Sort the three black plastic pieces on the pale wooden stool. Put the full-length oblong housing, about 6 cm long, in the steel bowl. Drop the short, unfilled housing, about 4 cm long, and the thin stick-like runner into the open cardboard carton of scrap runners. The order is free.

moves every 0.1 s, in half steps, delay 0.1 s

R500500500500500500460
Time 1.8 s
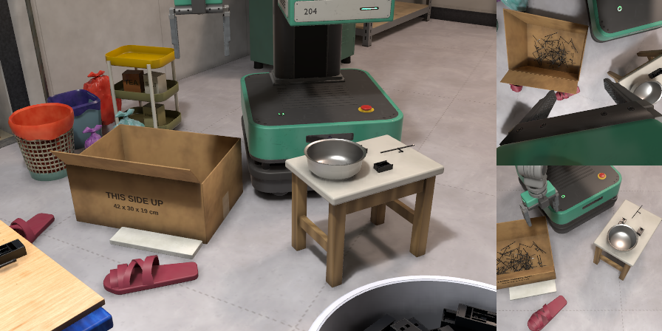C527 R466598587500600500600500507110e516472640

R518512496500506500460
R548532492500518500460
R579548486500528500500
R600550483500536500460
R609546480500540500460
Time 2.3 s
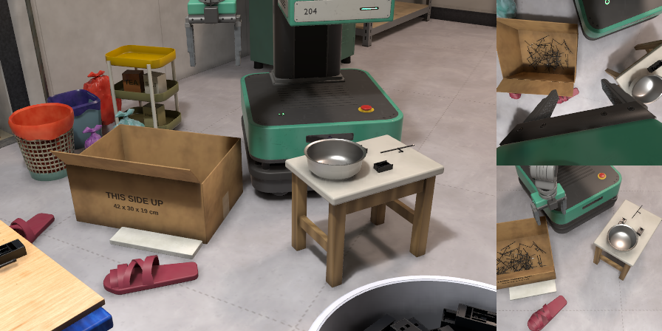C527 R476604585500600500600500494095e519473638

R611542480500542500460
R609538480498542499464
R609536480498544499500
R607534479499542497500
R607536481499542497500
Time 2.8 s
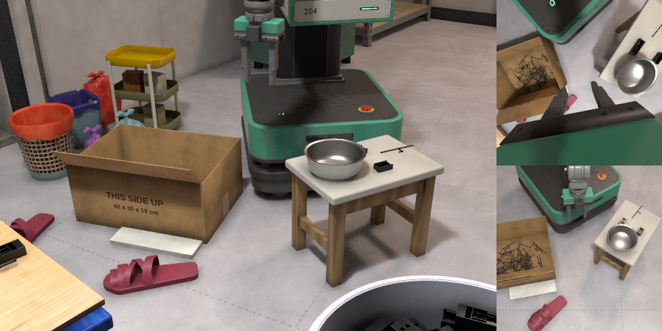C527 R506615580499600500589501455046e530474632

R605534480498542499500
R605534480500544500500
R607536479501544498500
R609540480499544497500
R611542480498542499500
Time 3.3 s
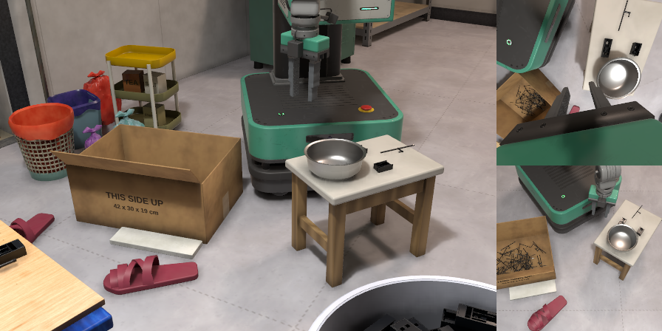C527 R530623575499600501570501429045e538477626

R611546480498542499500
R605552480499536497500
R596560481499530497500
R571558485498518499500
R544550490
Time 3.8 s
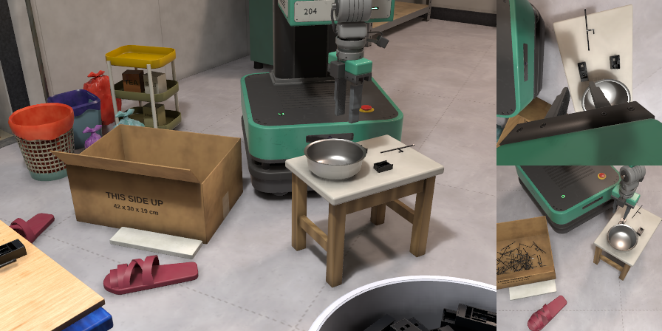C527 R557638570499600501544501410045e553488615

R519534494
R507518498
R502508501
hold
hold
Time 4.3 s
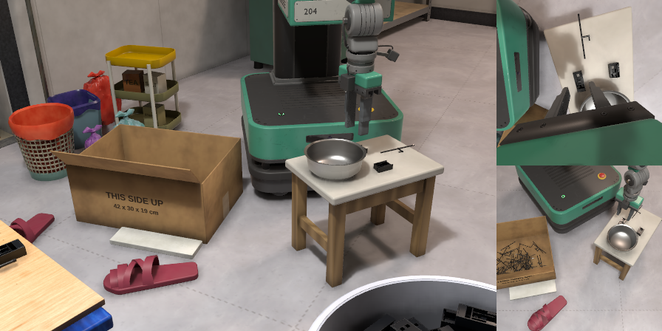C527 R559643569500600500544500410045e554492613

hold
R500540500
R501578498500500500475
R501588503
R501558498
R500528500
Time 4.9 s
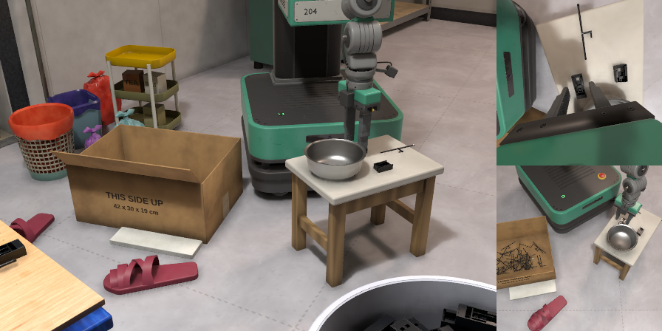C527 R560655569500600500544500410045e555503607

hold
R501502498
hold
R500500500500500500494
hold
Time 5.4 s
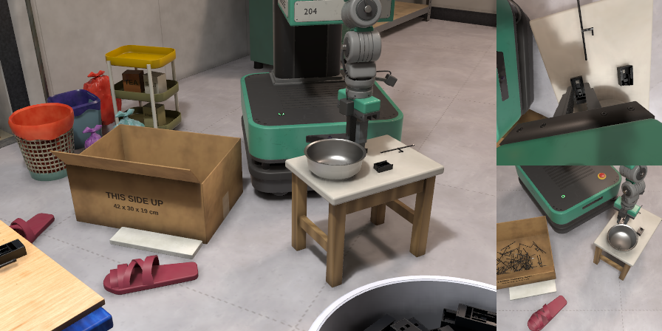C527 R560658569500600500544500410024e555504607

hold
R503468503
R506434506
R501400498
R488396485
R466422454
R445462427
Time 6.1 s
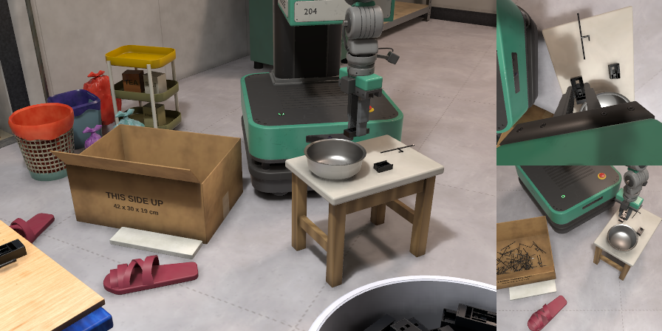C527 R559641569500600499544499410024e554491613

R435506413
R438528418
R453534436
R467524456
R483512475
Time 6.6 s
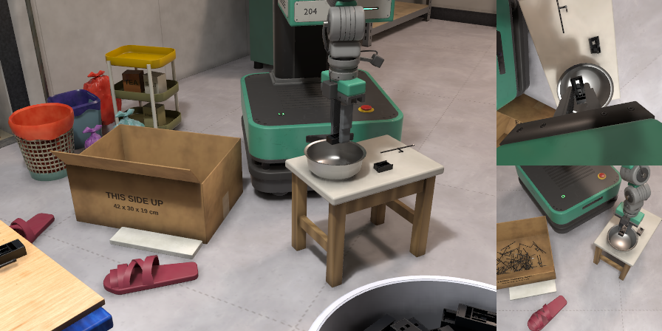C527 R545641550500600500544500410024e546500606

R491506488
hold
hold
hold
R500536500
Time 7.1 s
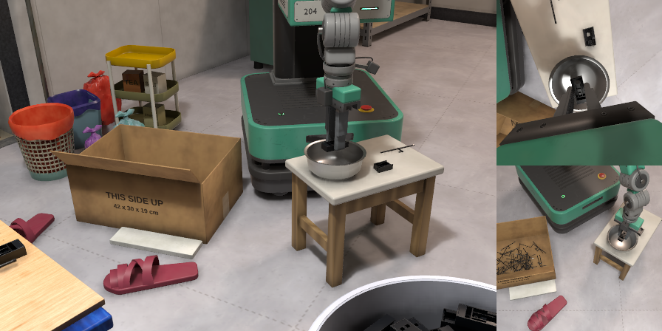C527 R543643547500600500544500410024e545501605

R500568500
R501580503
R501556498498500499514
R501530498
R500512500
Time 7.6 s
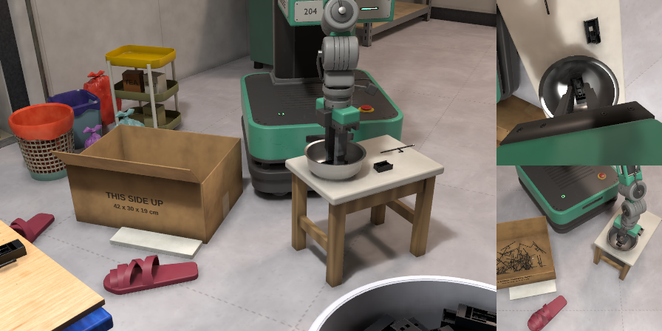C527 R544657548500600500544500410024e545512601

hold
hold
hold
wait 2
R504468499500500500507
R511436500
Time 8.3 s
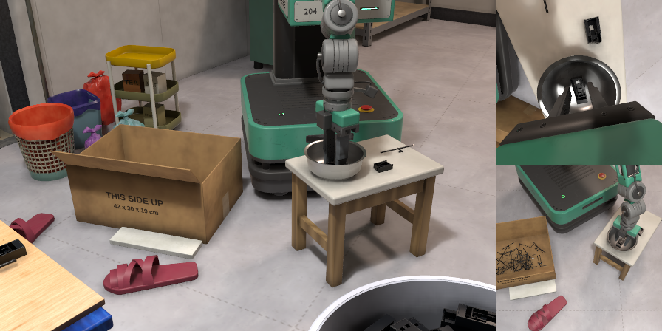C527 R544656548500600500544500410038e545511602

R532412499
R554418502
R580436501502502501500
R595464502
R599494501
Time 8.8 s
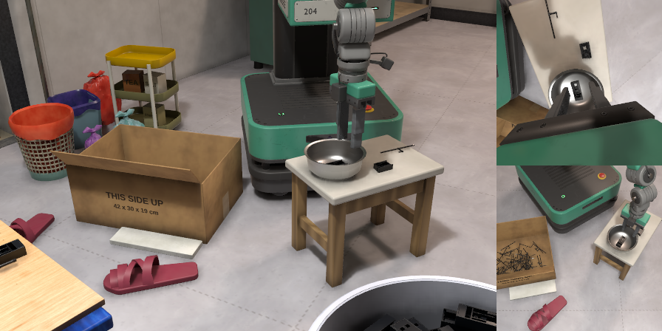C527 R556639548500600500543500410045e553498607

R587514501501502498500
R563524501
R536524500
R515516499
R506510502
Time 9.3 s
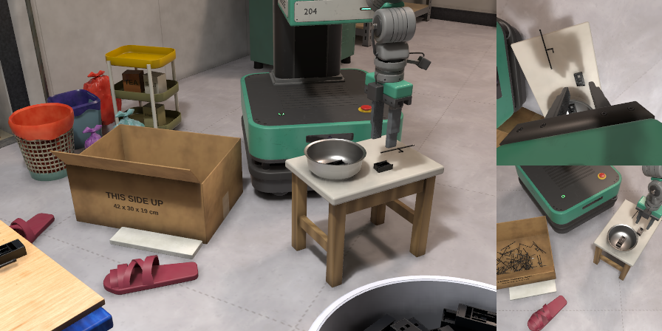C527 R572641547500600500542500409045e560502606

hold
hold
R500542500
R502578501500498500475
R501586504
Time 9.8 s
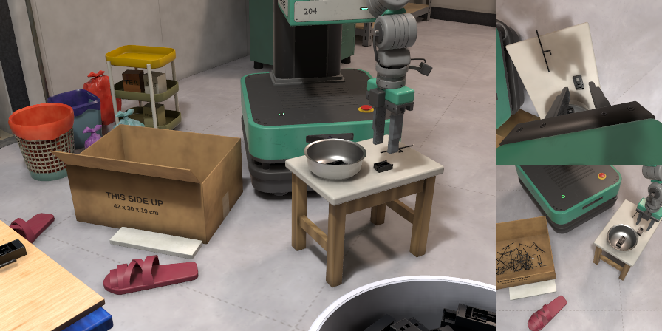C527 R573650548500600501542501409045e561508604

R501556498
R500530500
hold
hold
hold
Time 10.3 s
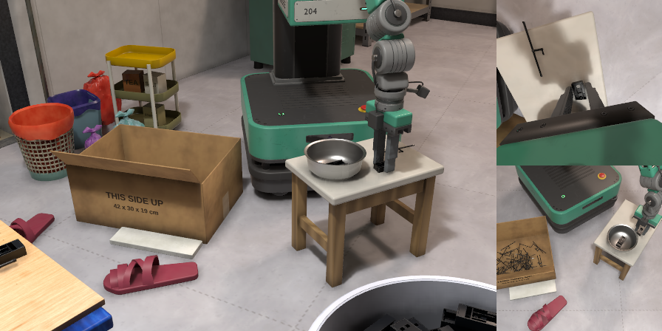C527 R573658548500600500543500410025e561515602

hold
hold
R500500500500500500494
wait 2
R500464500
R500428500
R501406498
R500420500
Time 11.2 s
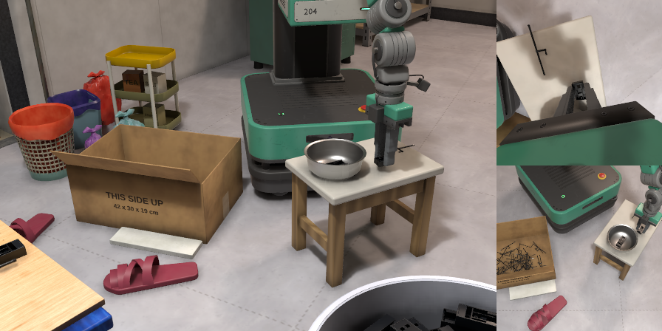C527 R573649548500600499543499410025e561506605

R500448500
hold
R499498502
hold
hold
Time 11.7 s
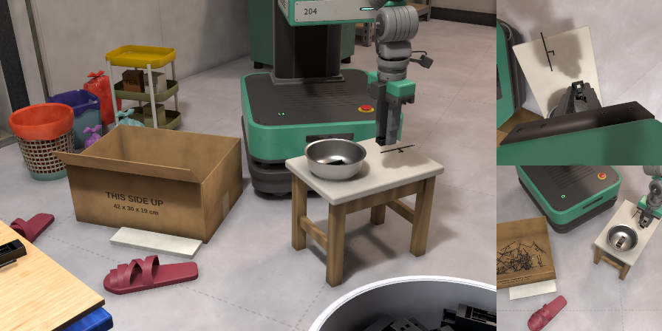C527 R573640548500600500543500410025e561501607

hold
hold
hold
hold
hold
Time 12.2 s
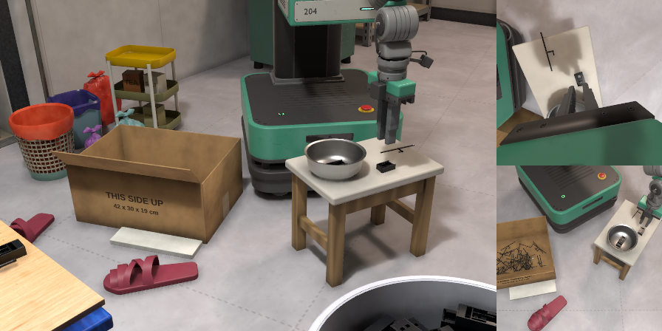C527 R573640548500600500543500410018e561501607

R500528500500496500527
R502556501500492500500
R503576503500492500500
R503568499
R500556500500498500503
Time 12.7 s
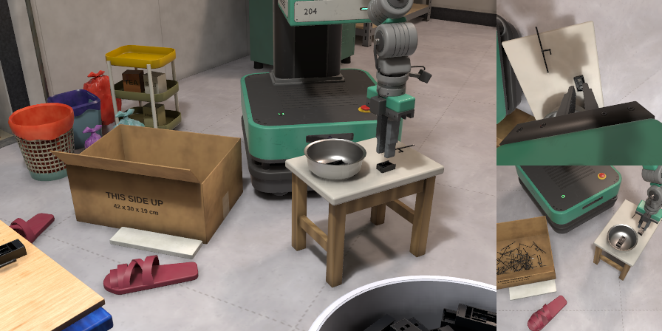C527 R573651548500600500547500412021e561508604

R500538500500498500495
R500520500
hold
hold
R500500500
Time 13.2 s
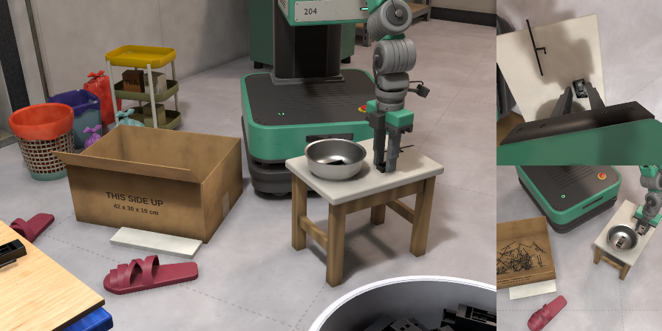C527 R573658548500600500548500412025e562515602

hold
hold
R500500500500500500494
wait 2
R500464500
R500428500
R501406498
R500420500
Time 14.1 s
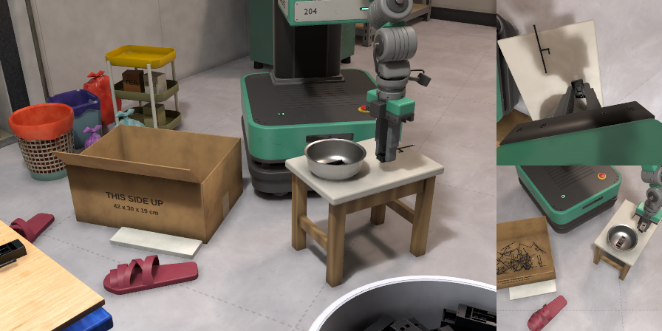C527 R573647548500600500548500412024e561506605

R500450500
R500478500
hold
hold
hold
R457494519
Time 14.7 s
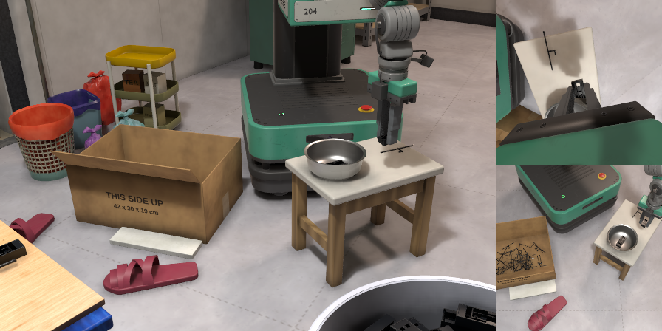C527 R573640548500600500548500412024e561501607

R413488537
R384486550
R386492551
R386500551
R384504550
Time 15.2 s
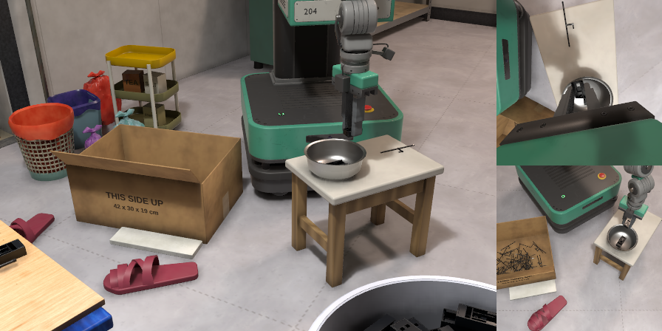C527 R549638559501600500548500412024e548493611

R386508551
R386510551
R386516551
R388518547
R388522551
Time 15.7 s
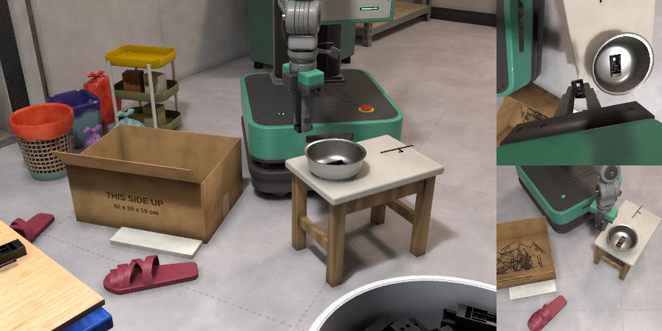C527 R520641571501600500548500412024e532492615

R387524549
R387528549
R390532548
R391536548
R392538546
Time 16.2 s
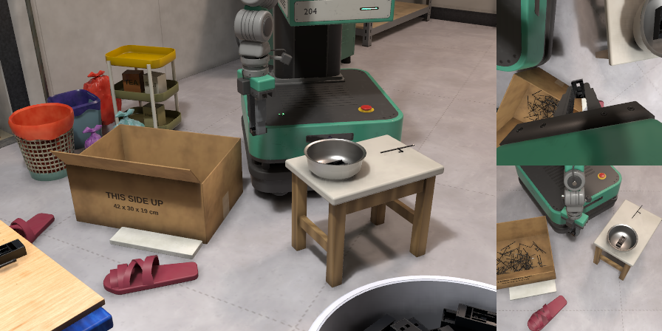C527 R493648584501600500548500412024e515497619

R392542546
R394546547
R395554545
R399560545
R404566542
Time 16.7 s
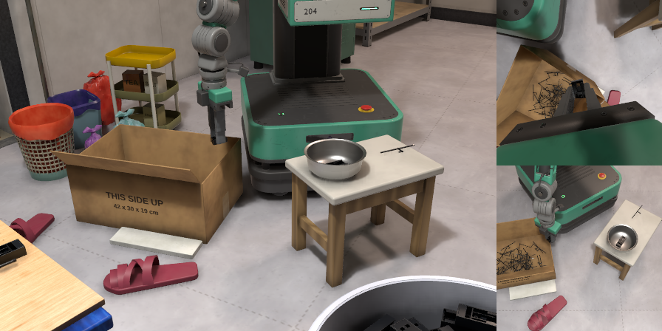C527 R467661595501600501548500412024e498510625

R409572540
R422584534
R436588526
R460582517
R478564509499500504514
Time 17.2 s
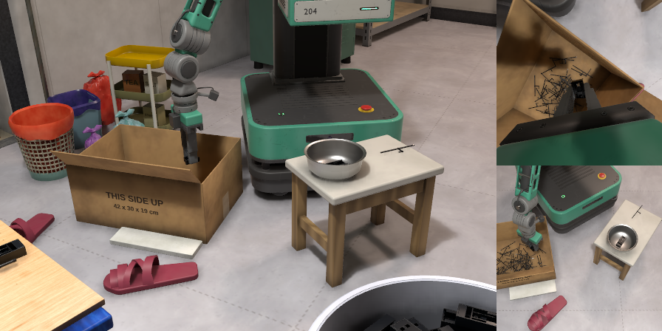C527 R450679603501600501548500412024e488528629

R493538502
hold
hold
hold
hold
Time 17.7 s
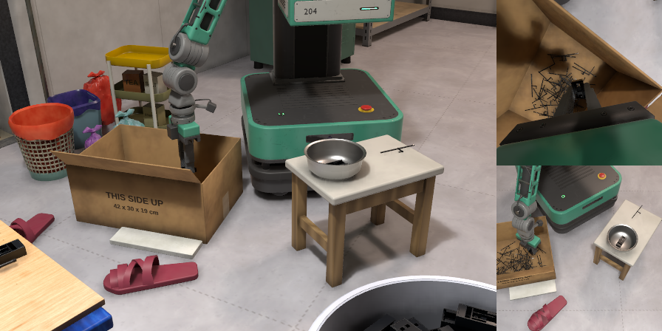C527 R448685603500600500548500412024e487537630

R500500500
hold
hold
hold
hold
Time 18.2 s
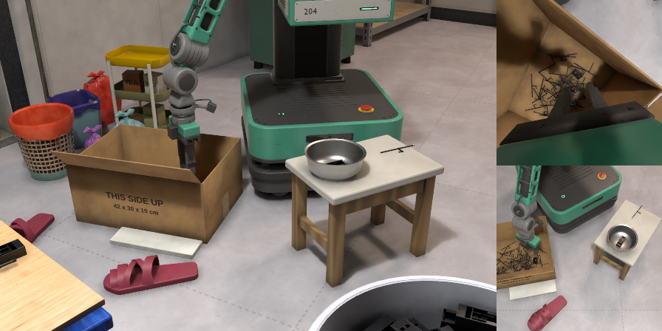C527 R448685603500600500547500412038e487537630

R514456497500500500488
R532414492
R555394483
R581410482
R597424477501502498500
R606434476
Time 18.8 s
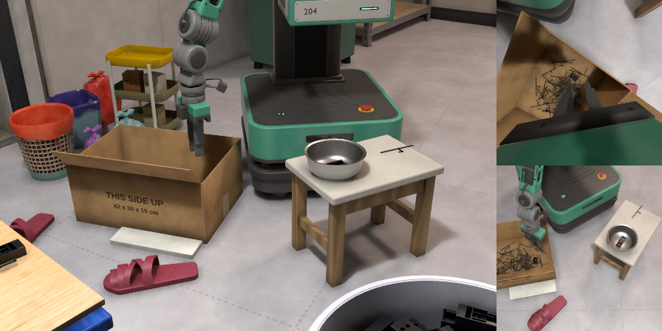C527 R460666600499600500547500412026e495513627

R611444474501504498500
R614452473
R616460473501504498500
R618462472
R618468472501502498500
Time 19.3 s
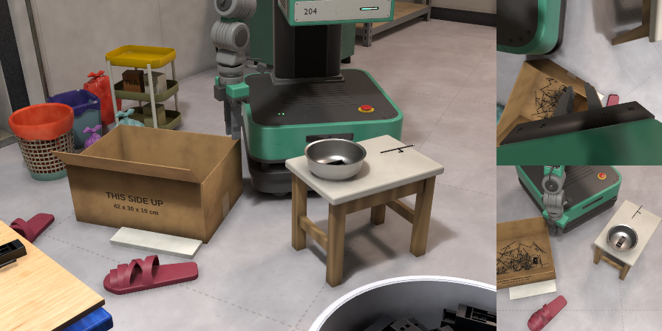C527 R488654594499600500545501411026e512498622

R619472470501502498500
R620476473499504497500
R621476471499504497500
R621480471501504498500
R619482470
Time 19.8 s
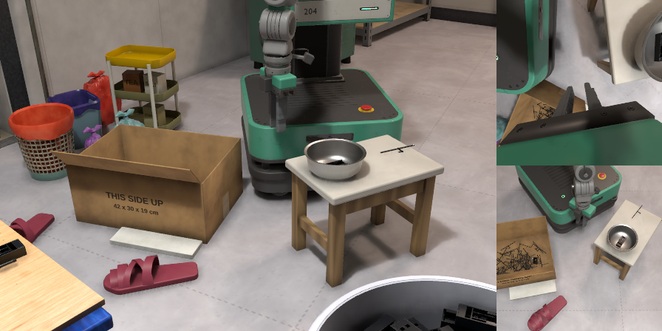C527 R518647587499600500542500409026e531491618

R621486471501502498500
R621488471499504497500
R621490471
R621492471
R621496471501502498500
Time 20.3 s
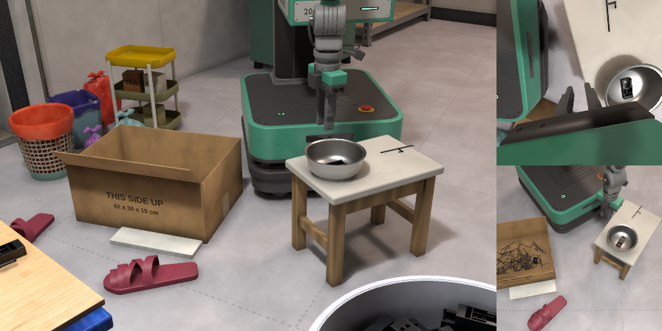C527 R544644580499600500540500408026e546490616

R621500471501504498500
R616504471
R607510474
R581514480
R553516487
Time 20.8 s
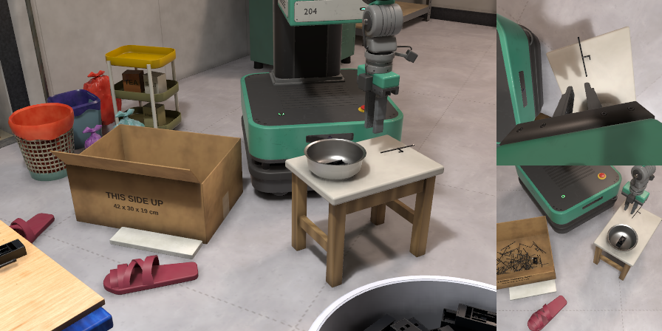C527 R576645572500600500538500408026e565495614

R528514493
hold
R503504499
hold
hold
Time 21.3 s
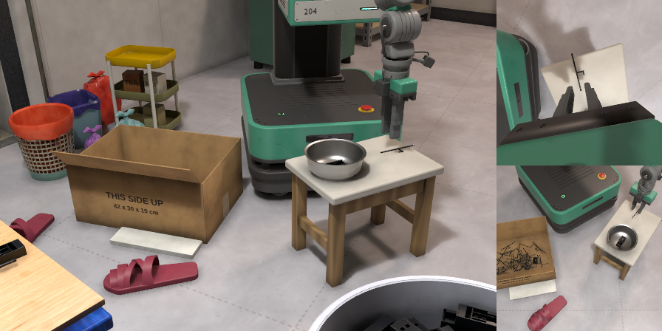C527 R581647571500600500538500408026e567497613

hold
R497528501
R500554500500500500474
R499562502
R501544498
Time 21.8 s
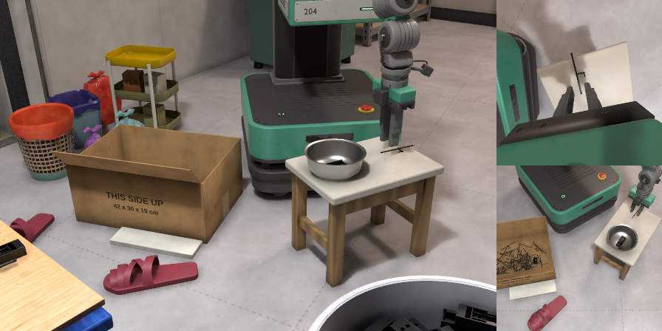C527 R581654571500600500538500408026e567501611

R500524500
R500510500
hold
hold
hold
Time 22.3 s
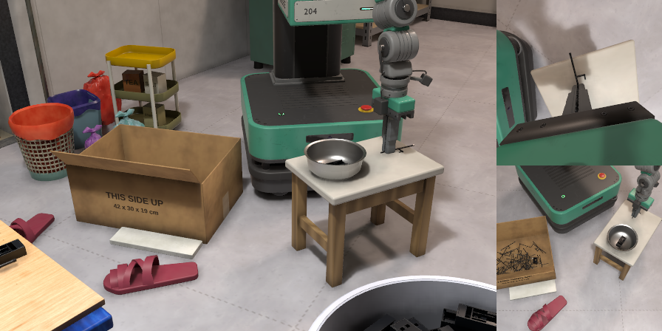C527 R581658571500600500538500408002e568506609

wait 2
R500476500
R500450500
R501434498
R500442500
R500462500
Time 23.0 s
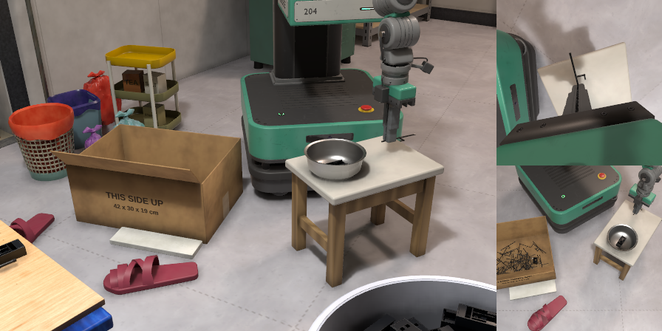C527 R581648571500600500538500408002e567498613

hold
hold
hold
R467504509
R431506522
R399510532
